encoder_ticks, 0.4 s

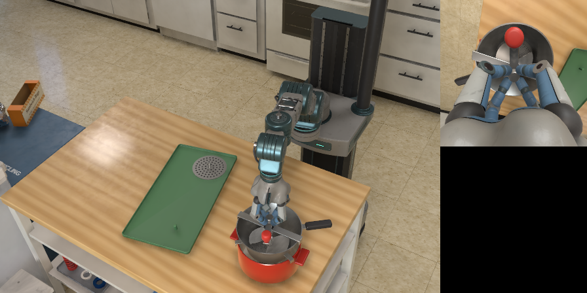R joints -16 2 40 47 -1 89 128, 702 167 206, 6 1 -100, -39 -92 -3, 18, tips 0 -18 157, 19 0 157, 0 19 157, -18 0 157. Torso joints 592. Base. Camera 1553 634 1359, -60 -44 -67, -54 84 -6
1865,2074,2509,2585,2035,3061,3507,18,0,-18,157,19,0,157,0,19,157,-18,0,157,592,0,0,2048

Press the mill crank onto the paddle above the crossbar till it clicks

1879,2054,2503,2632,2050,3018,3498,3,0,-6,151,1,0,147,-3,1,147,-6,0,151,593,0,0,2048
